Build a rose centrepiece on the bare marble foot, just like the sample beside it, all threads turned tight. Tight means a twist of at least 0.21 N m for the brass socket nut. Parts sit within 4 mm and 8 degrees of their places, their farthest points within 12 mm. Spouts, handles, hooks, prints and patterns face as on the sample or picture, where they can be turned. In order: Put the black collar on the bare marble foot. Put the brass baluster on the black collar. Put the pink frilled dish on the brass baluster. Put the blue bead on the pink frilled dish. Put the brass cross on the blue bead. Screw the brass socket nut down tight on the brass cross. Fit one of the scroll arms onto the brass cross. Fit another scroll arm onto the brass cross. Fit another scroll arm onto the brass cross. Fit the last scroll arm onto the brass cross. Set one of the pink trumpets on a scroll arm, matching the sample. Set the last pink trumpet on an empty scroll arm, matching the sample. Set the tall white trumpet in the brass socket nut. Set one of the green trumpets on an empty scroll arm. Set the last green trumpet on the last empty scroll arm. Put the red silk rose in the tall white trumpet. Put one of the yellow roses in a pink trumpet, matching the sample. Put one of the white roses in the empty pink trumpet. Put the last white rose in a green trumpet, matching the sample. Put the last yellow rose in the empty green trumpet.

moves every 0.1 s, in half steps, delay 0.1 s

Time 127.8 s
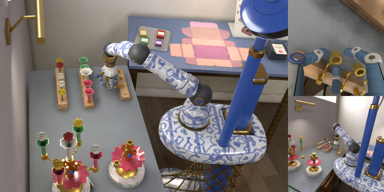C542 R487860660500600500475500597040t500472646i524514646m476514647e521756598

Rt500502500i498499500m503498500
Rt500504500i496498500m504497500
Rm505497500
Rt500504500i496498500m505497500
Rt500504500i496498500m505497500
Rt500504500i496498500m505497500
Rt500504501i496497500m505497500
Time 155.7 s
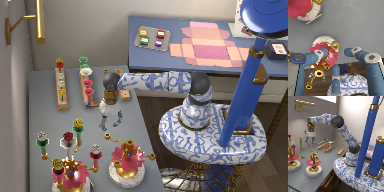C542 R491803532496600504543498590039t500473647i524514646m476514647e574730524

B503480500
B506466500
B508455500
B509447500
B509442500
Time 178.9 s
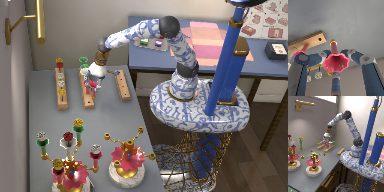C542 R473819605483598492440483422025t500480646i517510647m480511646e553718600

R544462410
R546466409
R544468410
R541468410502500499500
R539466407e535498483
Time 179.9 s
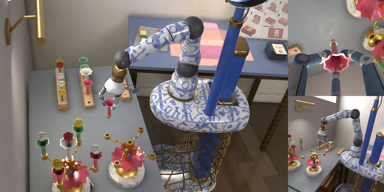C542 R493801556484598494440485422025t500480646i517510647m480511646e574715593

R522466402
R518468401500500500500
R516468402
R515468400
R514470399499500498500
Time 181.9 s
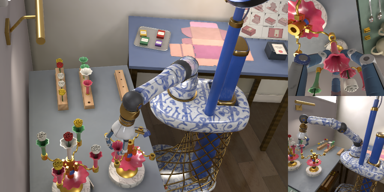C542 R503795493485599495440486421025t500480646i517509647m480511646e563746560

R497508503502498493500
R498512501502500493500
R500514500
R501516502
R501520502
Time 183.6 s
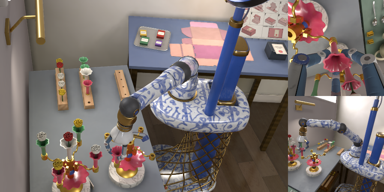C542 R503803494489599496440490421029t500478646i519511647m479512646e562747559

Rt500489500i511506499m490506500
Rt500486500i513508499m487507500
Rt500489500i510506500m491505500
Rm496502500
hold
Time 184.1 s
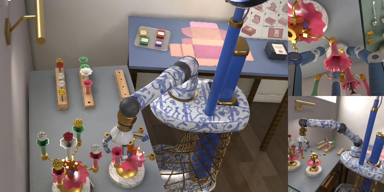C542 R503803494489599496440490421059t500463646i531518646m467519646e562747559

hold
hold
R498484501
R500468503
R498456504
R499450508
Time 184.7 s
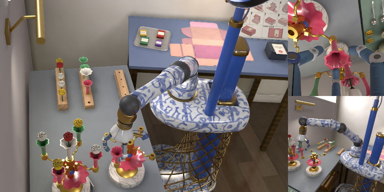C542 R503797494489599495440489421060t500462646i533519647m466519646e561747560

R494456521
R489468536
R484480553502502499500e520464520
R482490565e526458525
R478500579502502499500e526452533
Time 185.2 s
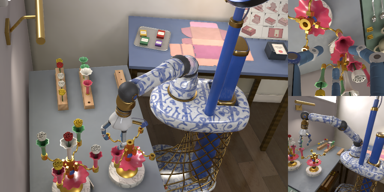C542 R500790503489599496439490421060t500462646i533519647m466519646e563738565

R473508591500504497500e521450540
R472516597500504497500e514456541
R471522601502504499500e508462540
R471526601503504497500e503470537
R471528601503504497500e497474534
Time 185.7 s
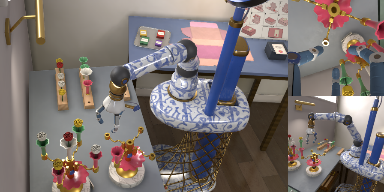C542 R493794529491600496437491423060t500462646i533519647m466519646e567727576

R469528600503504497500e493478532
R469528600e489482530
R469528600500504497500e486486527
R472528600500504497500
R472530600503504497500
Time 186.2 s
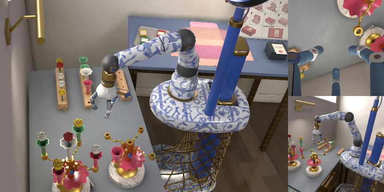C542 R483803559494600496434493426060t500462646i533519647m466519646e563722585

R471530598503504497500
R469530600502504499500
R469528600502504499500
R471528598503504497500e465508511
R471530598503504497500e461512510
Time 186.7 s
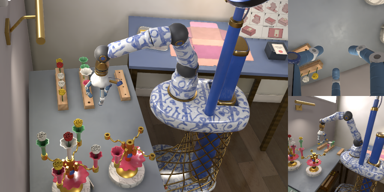C542 R476811584496600498431495428060t500462646i533519647m466519646e554722591

R471530598502504499500e456512516
R471528601502504499500e454514520
R471530601500504497500e450518522
R471530598500504497500
R469532600502504499500
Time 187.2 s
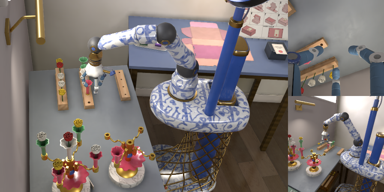C542 R467820614499600498428498431060t500462646i533519647m466519646e541726597

R469536600502504499500
R471540596502502499500
R473542591502502499500e445536531
R478542579503502500500e451536526
R482542560
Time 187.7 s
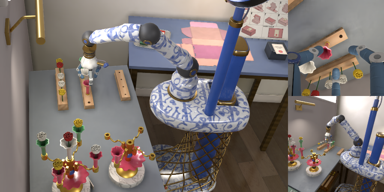C542 R460830638501600499426500432060t500462646i533519647m466519646e525735606

R490536535
R497528515
R500516506
hold
hold
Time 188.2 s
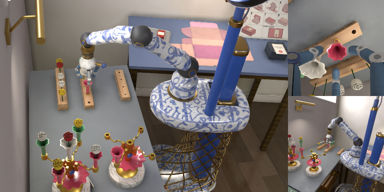C542 R458838645500600500426500432060t500462646i533519647m466519646e521739608

hold
R499510498
R497524497
R497532497
R500534497
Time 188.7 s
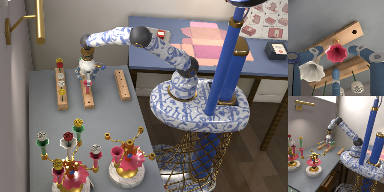C542 R457842644500600500426500432060t500462646i533519647m466519646e520741608

R500532500
R500526500
R500516500
hold
hold
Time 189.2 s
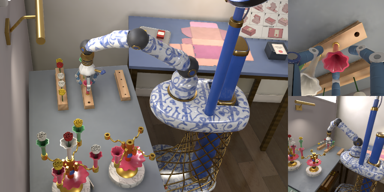C542 R457848644500600500426500432060t500462646i533519647m466519646e518743608

Rt500502500i497499500m502499500
Rt500504500i496497500m504498500
Rt500504500i496497500
Rt500504500i496497500m504498500
Rt500504500i496498500m504498500
Rt500504500i495498500
Rt500504500i495498500m504498500
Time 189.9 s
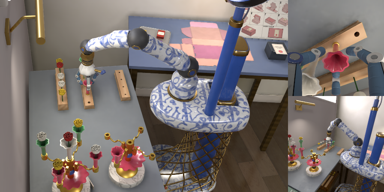C542 R457848644500600500426500432048t500468646i527515647m472516646e518743608

Rt500504500i496498500m503498500
Rt500504500i496497500m503498500
Rt500504500i496497500m503498500
Rt500504500i496497500m503498500
Rt500504500i495498500m503498500
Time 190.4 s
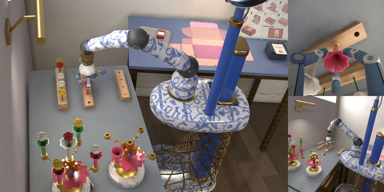C542 R457848644500600500426500432036t500474646i521512647m476514646e518743608

Rt500504500i495498500m503498500
Rt500504501i495497500m503498501
Rt500499500i500499499m503498500
Rm504498500
Rm505497500
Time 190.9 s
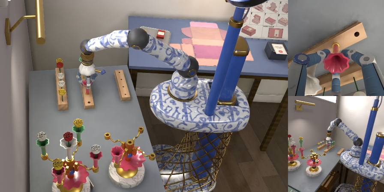C542 R457847644500600500426500432029t500477647i517511647m480511647e518743608

hold
Rt500503499i496498499m503499498
Rt500507498i492496497m506497496
Rt500506498
Rm506496497
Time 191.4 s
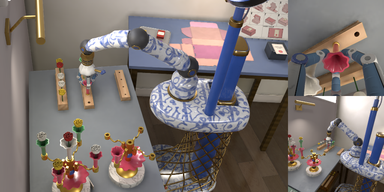C542 R457848644500600500426500432025t500478646i518509646m482510646e518743608

hold
Ri493497497
Rm507497497
R501496502
R501484502
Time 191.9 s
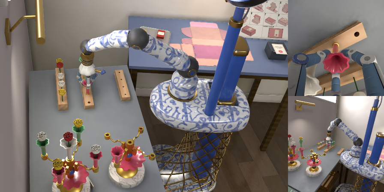C542 R457848644500600500426500432025t500479645i517510646m482510646e518743609

R500470500
R502460499t500501500m505498498e512488492
R503454495i494498498
R510456484
R518458469t500502499i493498497m506498497
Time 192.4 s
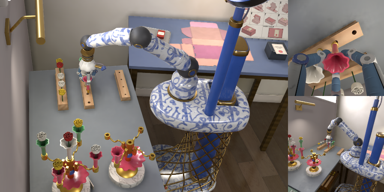C542 R458837642500600500426500432025t500479646i517510646m482510646e522738607

R531456450i492497497m507498498
R542454432
R549456422
R551458417500500500500e571460466
R552462413m507498497e573462469
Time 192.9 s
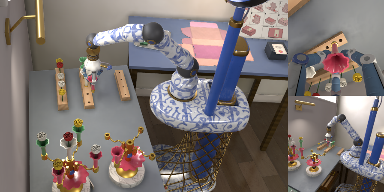C542 R468826627499600500426499432024t500479645i517509646m482510646e539726599

R554464412498500501500i492498497e574464479
R552466413e572468486
R552466413e569472491
R552466413500500500500e567474498
R552466413e564478504
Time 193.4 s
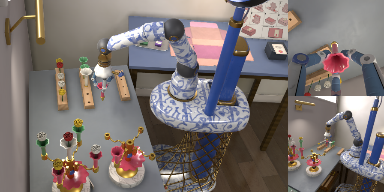C542 R483817603497600500426498433024t500479645i517510646m482510646e559717596

R554466412500500500500e559480508
R554466412498500501500t500501500m507499497e553482510
R554466412i492497496
R552468413
R552468413498500501500m507499498
